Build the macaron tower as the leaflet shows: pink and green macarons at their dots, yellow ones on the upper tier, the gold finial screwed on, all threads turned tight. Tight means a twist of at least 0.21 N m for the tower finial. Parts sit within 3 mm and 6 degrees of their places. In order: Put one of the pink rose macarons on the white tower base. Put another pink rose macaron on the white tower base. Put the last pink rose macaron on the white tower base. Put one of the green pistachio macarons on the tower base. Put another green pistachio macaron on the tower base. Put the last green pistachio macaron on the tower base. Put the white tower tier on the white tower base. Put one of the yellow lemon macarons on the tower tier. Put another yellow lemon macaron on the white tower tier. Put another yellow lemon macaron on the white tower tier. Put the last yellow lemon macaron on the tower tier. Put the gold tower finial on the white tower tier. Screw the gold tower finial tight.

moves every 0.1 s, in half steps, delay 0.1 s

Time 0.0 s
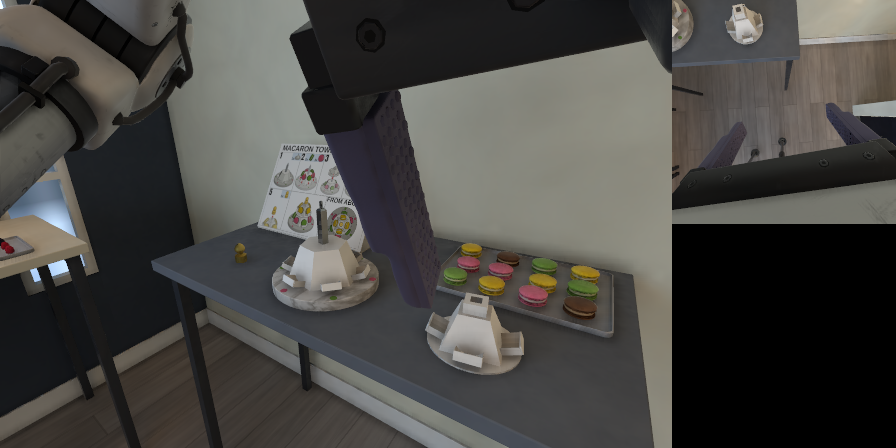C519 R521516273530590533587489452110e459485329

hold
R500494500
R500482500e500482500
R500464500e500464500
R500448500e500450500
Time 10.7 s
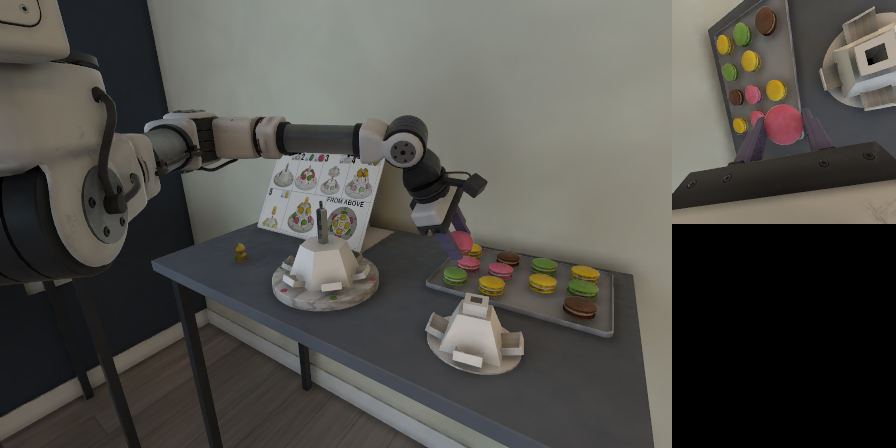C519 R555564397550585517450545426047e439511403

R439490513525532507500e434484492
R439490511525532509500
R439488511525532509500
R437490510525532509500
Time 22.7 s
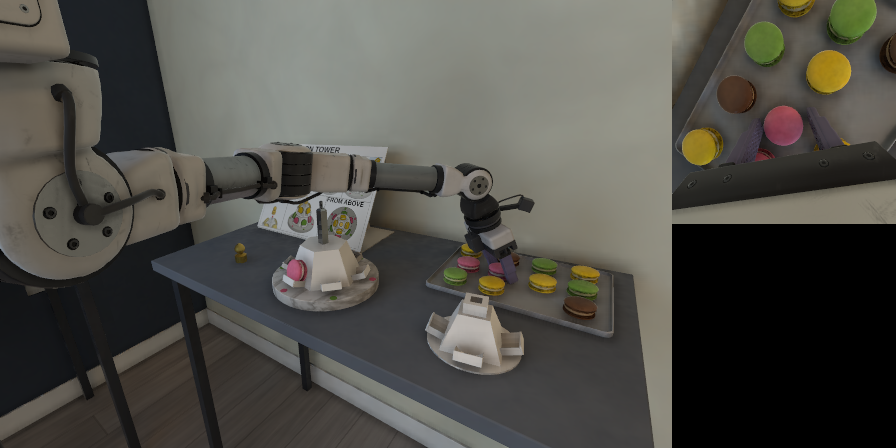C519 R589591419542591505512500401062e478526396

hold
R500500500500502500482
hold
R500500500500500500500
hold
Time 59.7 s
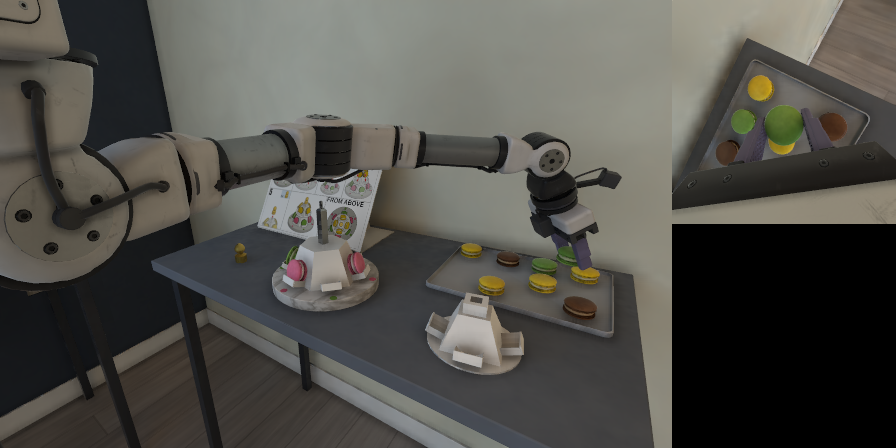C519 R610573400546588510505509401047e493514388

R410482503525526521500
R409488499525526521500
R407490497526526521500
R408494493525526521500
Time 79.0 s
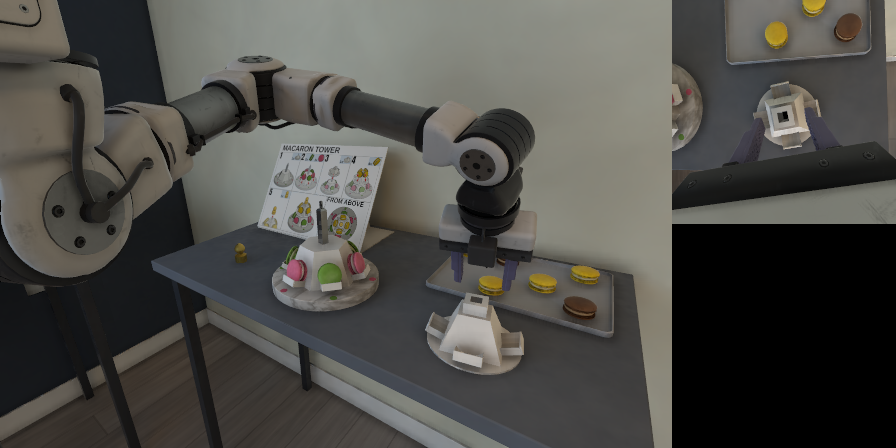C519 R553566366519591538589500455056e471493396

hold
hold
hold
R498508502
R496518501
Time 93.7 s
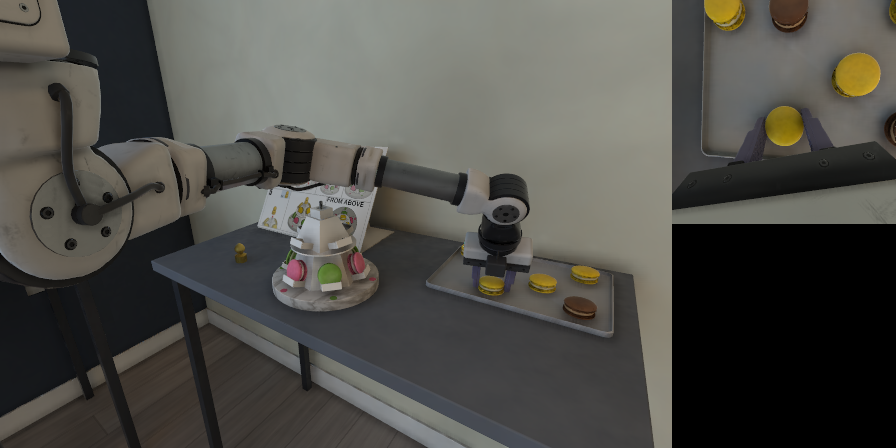C519 R577591406517591539592499461047e480519396

R500500500
hold
hold
R500496500
R500488500
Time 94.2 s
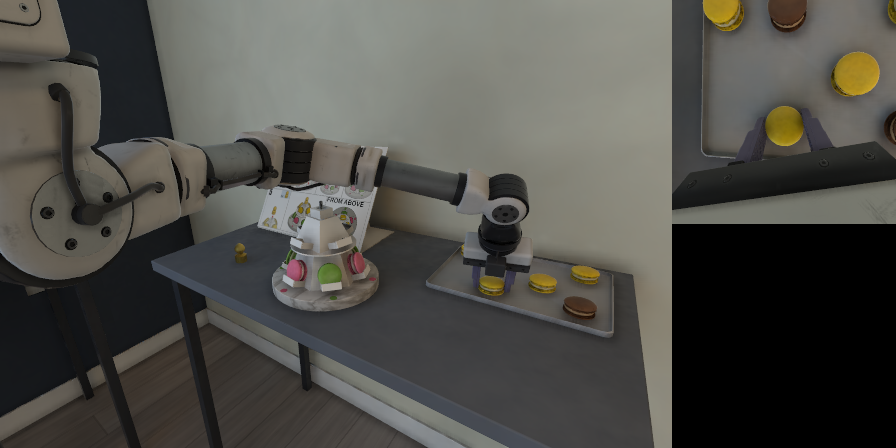C519 R577591406518591539592499460047e480519396

R500474500
R498460502500498500500
R489438506498498500500
R473422513494496497500
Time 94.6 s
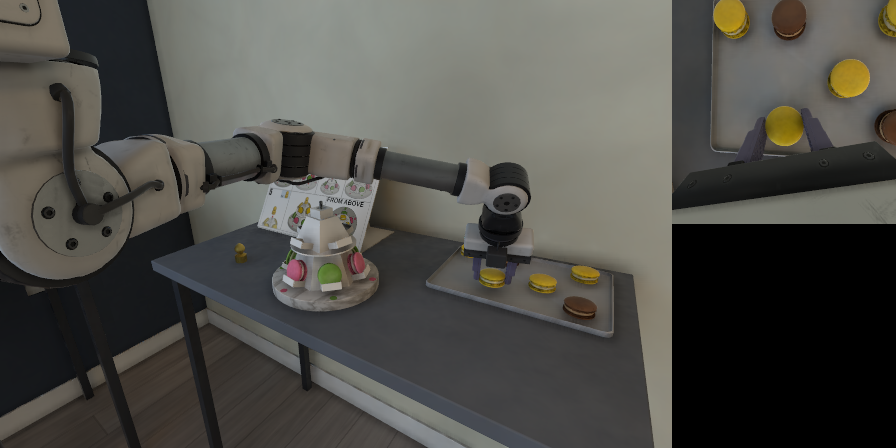C519 R577586406517591539592499460047e479517396

R453416522485490493500
R436420527478482490500
R425430529470478486500
R421440528468478484500
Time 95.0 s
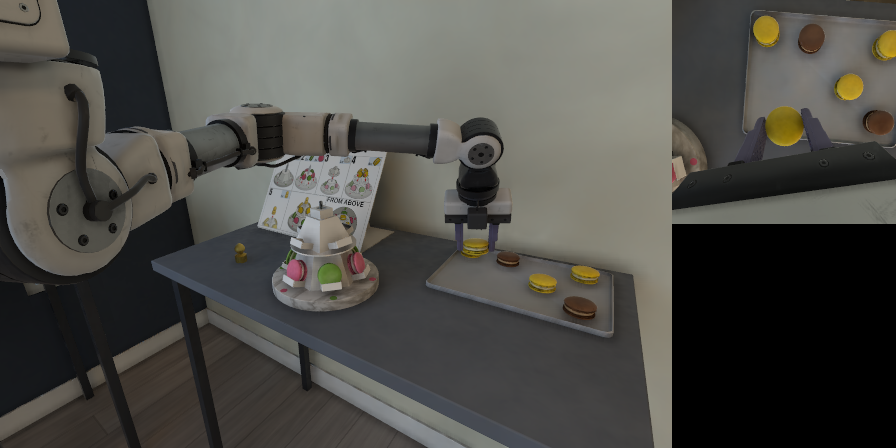C519 R567569410520593530594490469047e468510400

R417446529466476485500
R415450529466476487500
R414452526465476489500
R412452524465476489500
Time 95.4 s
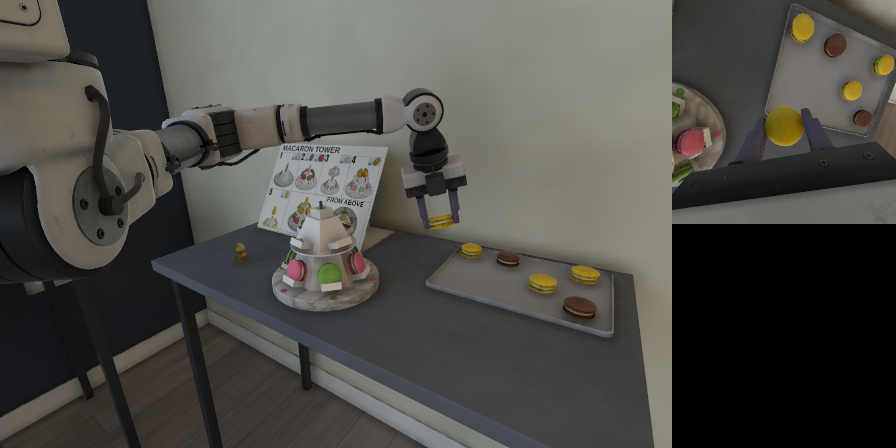C519 R550558416526596513596475488047e448509403

R412452524465476491500
R412454526465476493500
R412456526465478493500
R410456526465478493500
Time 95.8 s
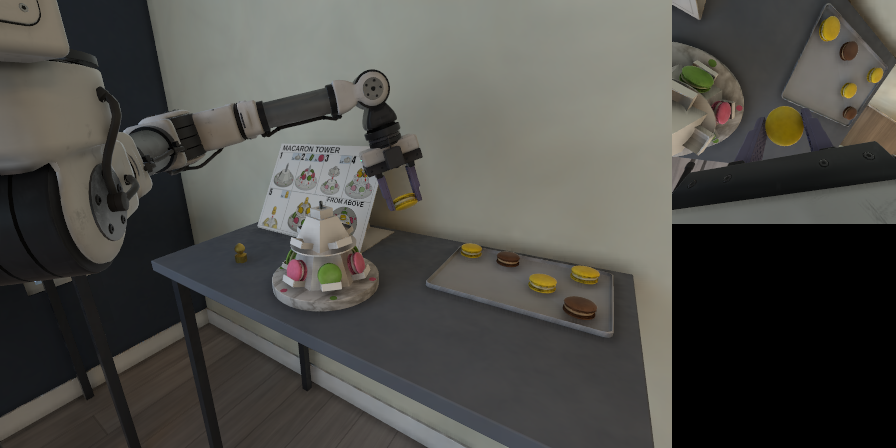C519 R532548421532595495594469510047e430511403

R408456523464478495500
R408456523464476497500e444512485
R408458523464478499500
R408464525464478499500
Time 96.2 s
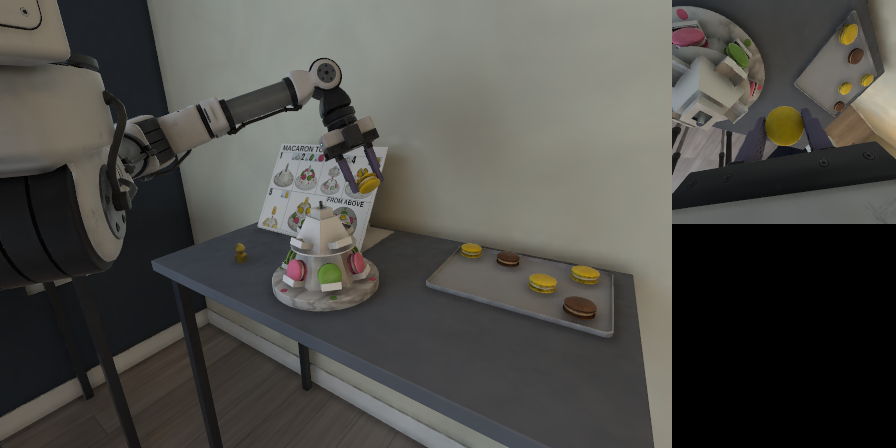C519 R514539425537590478590471532047e417513400

R405468529463480501500
R405478529463480501500
R407496531463480503500
R411520530463480503500e470508488
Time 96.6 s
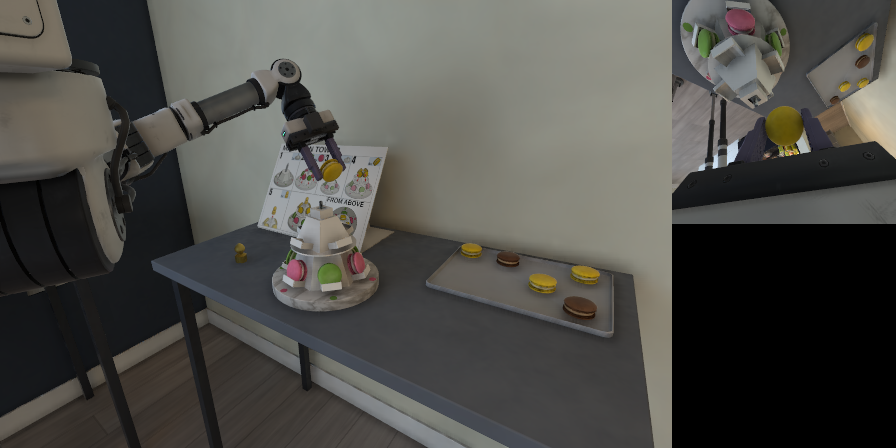C519 R495533431542582461584481551047e408514397

R431550521464484505500e477514492
R455570510471486505500e487526495
R484580499479490504500
R500572492487494504500
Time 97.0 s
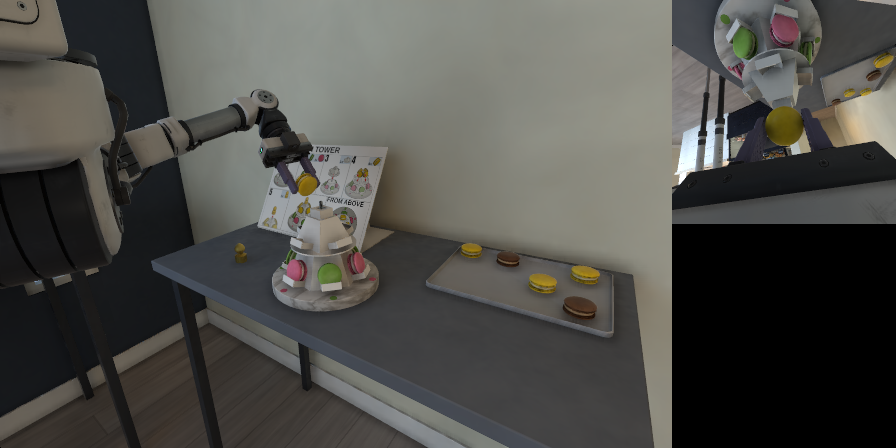C519 R483544434545573448578496563047e403518394

R506558489493498503500
R506546489
R505530493
R505518495
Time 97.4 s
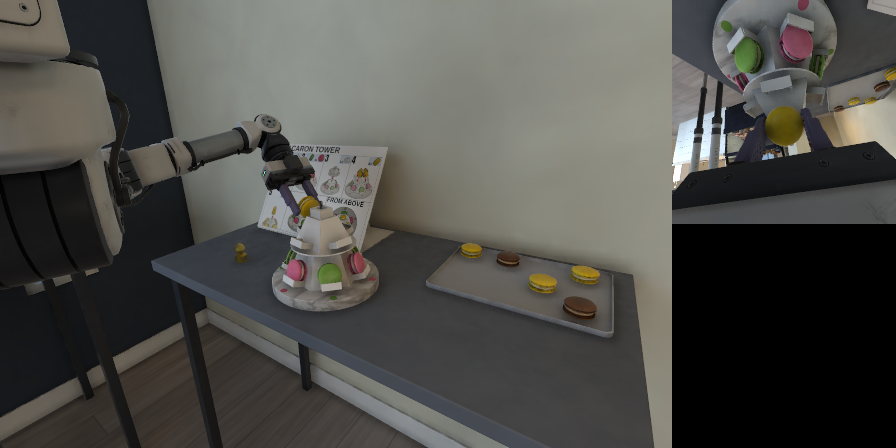C519 R484555432545571446577500564047e403524394

R502506498
hold
hold
R502504498500500498500
R503510494
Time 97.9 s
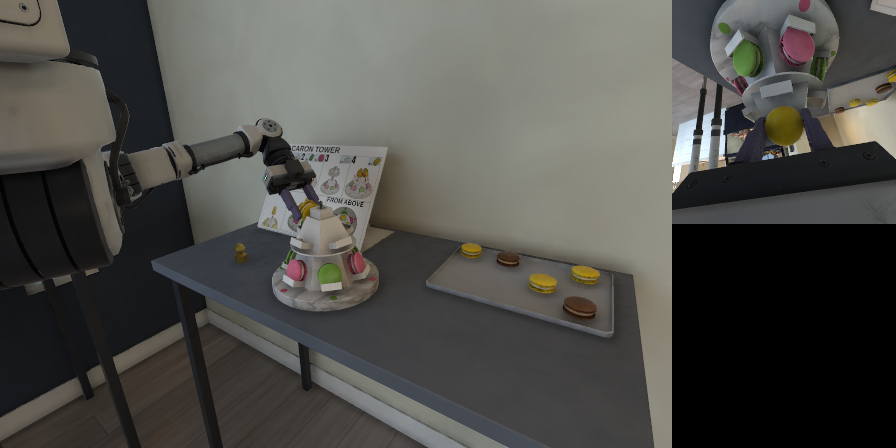C519 R484556432545571446577500564047e402526394

R503520496500498498500
R500526498
R498526502
R495520503
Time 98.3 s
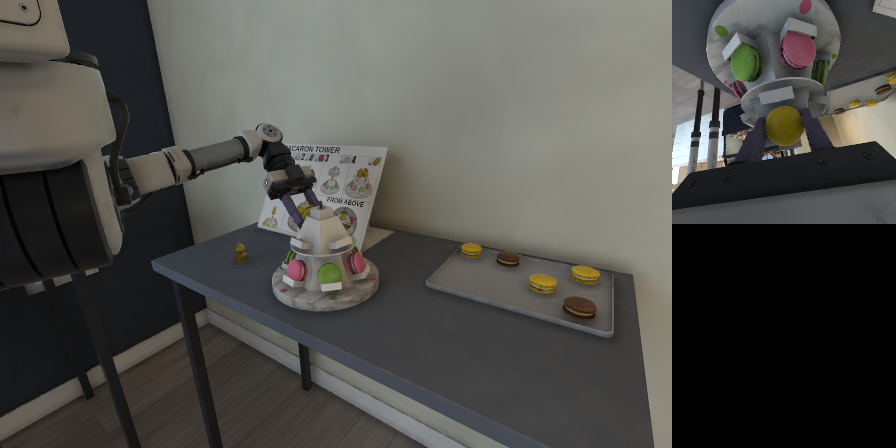C519 R485559431546570446576499565047e402528393

R497514504
R498510502
hold
R500502500
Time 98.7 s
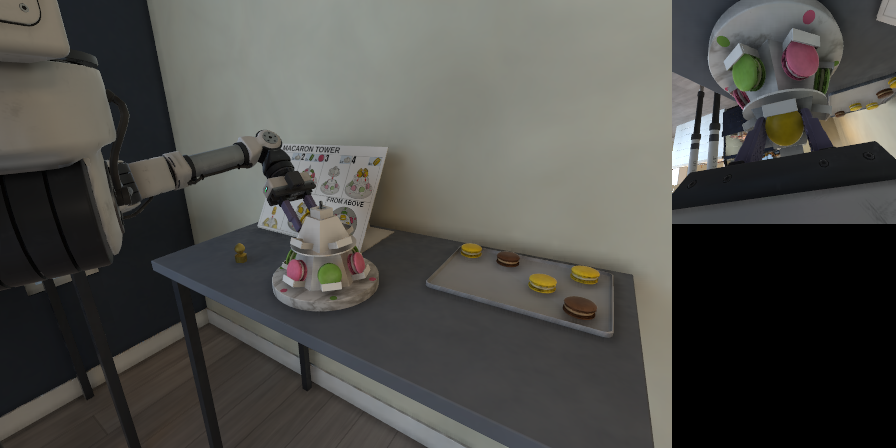C519 R484563432547570446576499565047e402529393

hold
hold
R500500500500500500515
hold
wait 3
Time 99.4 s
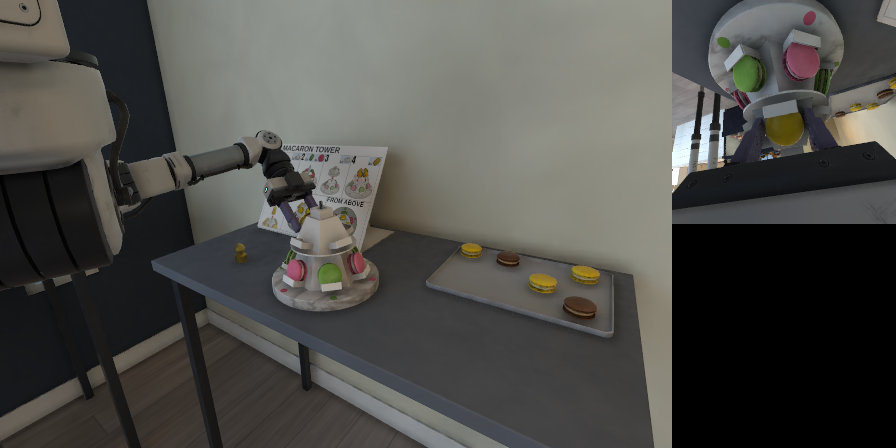C519 R484563432546570446576499565060e402529393

hold
R500498502
R497496504
R492488511
R484478517
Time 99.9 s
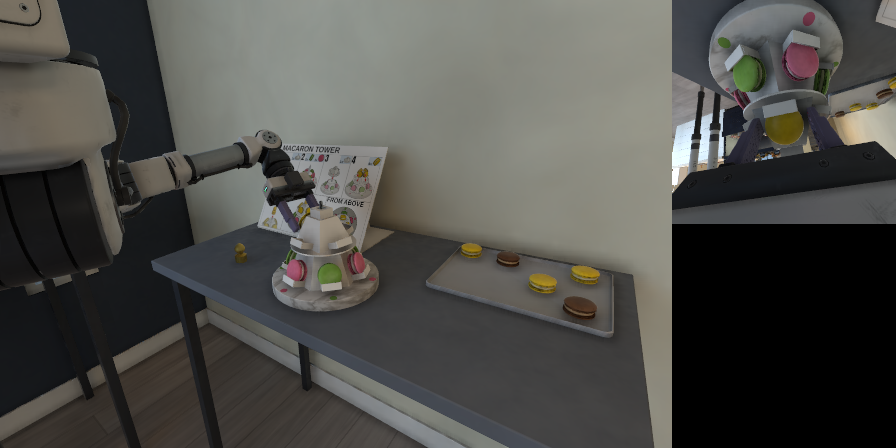C519 R483562432546570446576499565062e402529393

R478462530502500498500
R471444545504502499500
R485442556513504498500
R521454561523508496500
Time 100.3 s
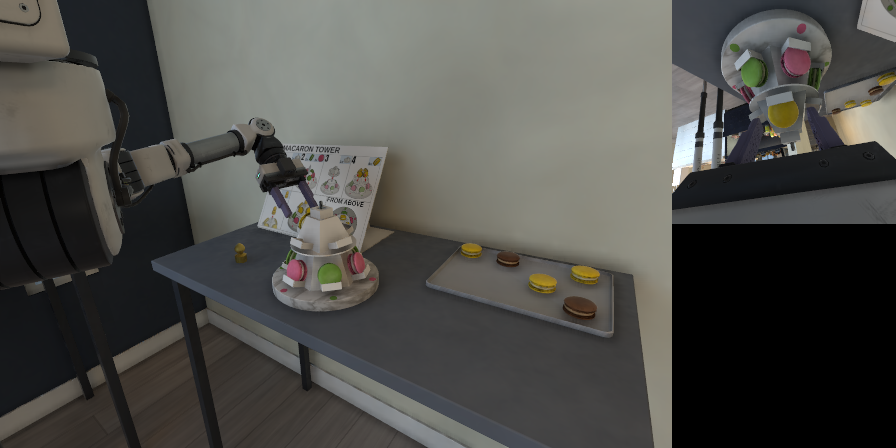C519 R479554440547571447577497564062e403525394

R557478554533512496500
R578498541538514495500
R584512528540516495500
R586518520542516496500
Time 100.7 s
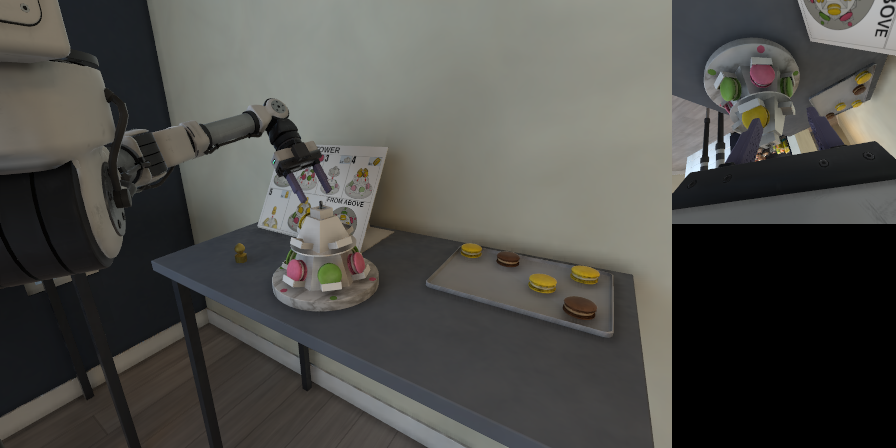C519 R490550449545580461581481555062e413518398

R586520516541516498500
R587520514541516500500
R587520512539518499500
R586520510540518502500
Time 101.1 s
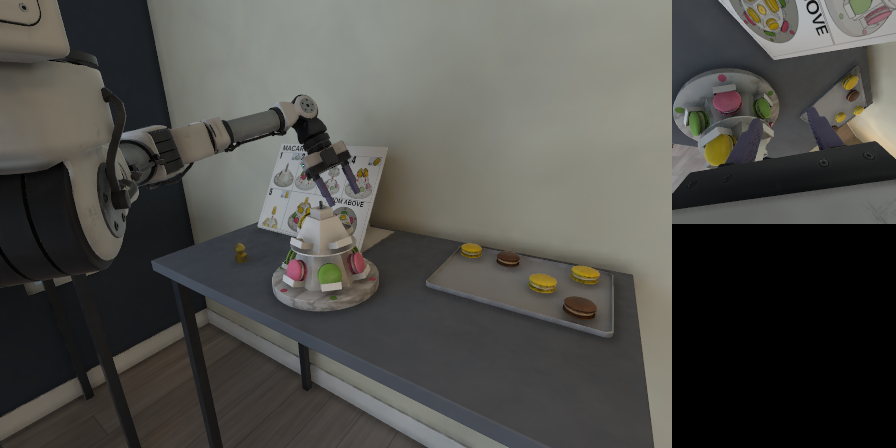C519 R507554453542588479586468539062e420517401

R586520510540518502500
R584518508540518504500
R585518504538518503500
R585518502538518505500
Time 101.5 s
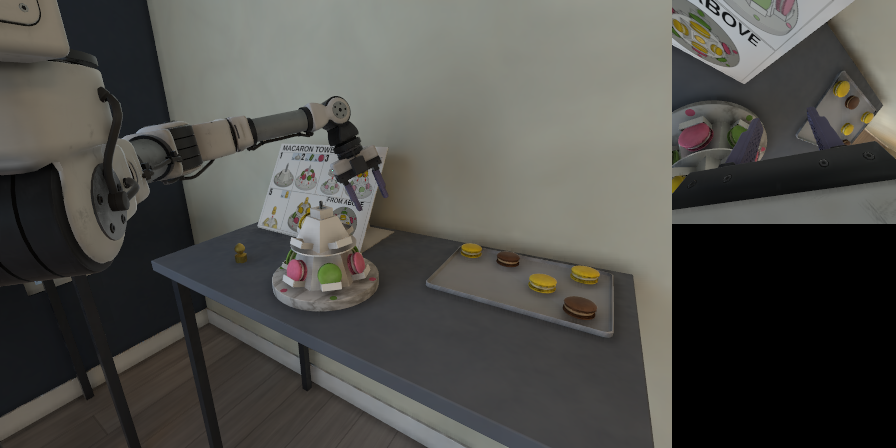C519 R524558455539592498591462518062e428515402

R586518500537518507500
R584518500539518507500
R584518498539518507500
R582518495537518509500
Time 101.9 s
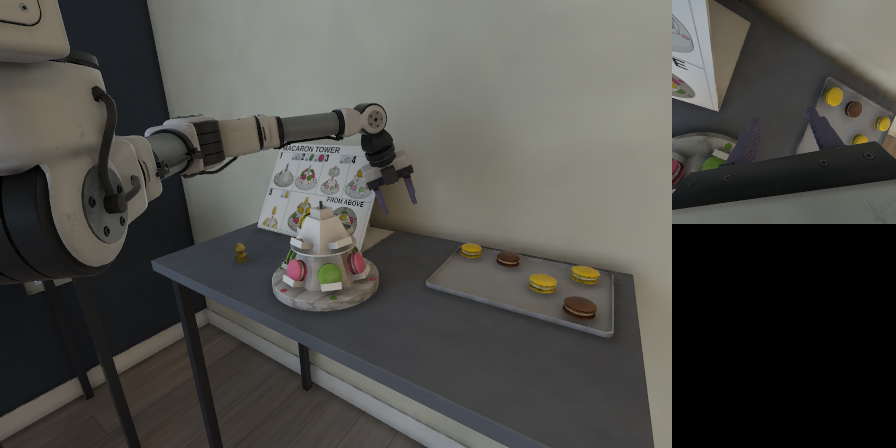C519 R541562455536592518593465496062e439513403

R583518491537516511500
R581520489537516511500
R580522485538516513500
R578522484538518515500
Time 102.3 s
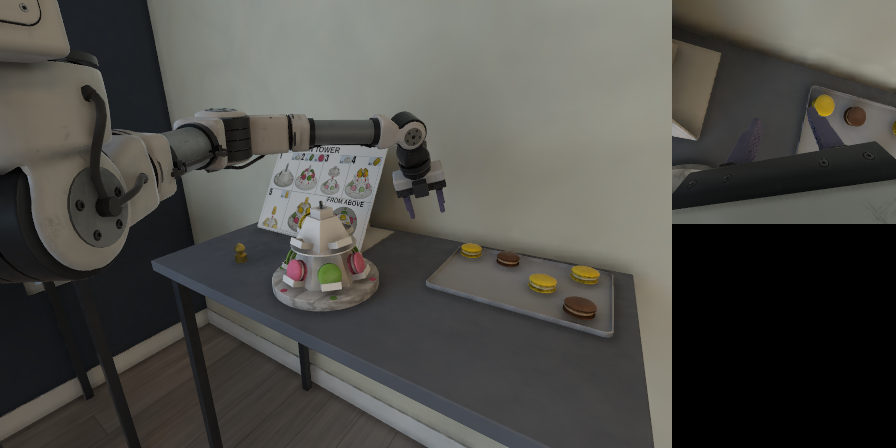C519 R557566453532588536594475478062e452511403

R579522482536516515500
R577526480534514515500
R574532477530512514500
R565538478522508510500
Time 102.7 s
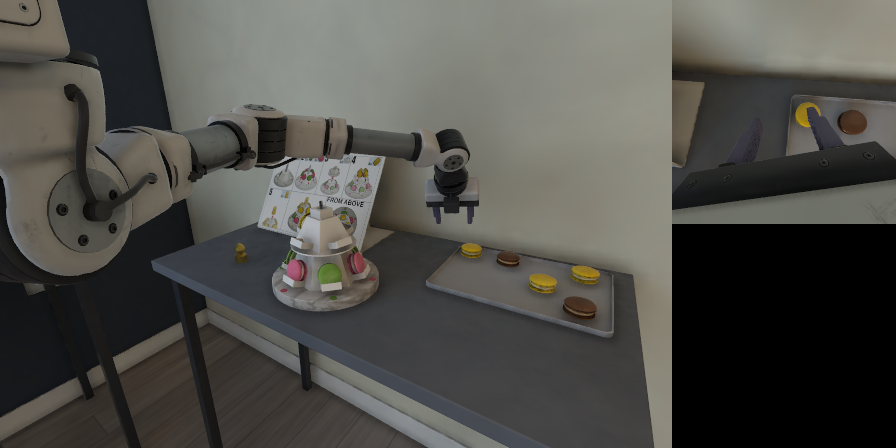C519 R573571450527580554593493464062e468510400

R548538485513506507500
R530538493
R512532500
R506524501
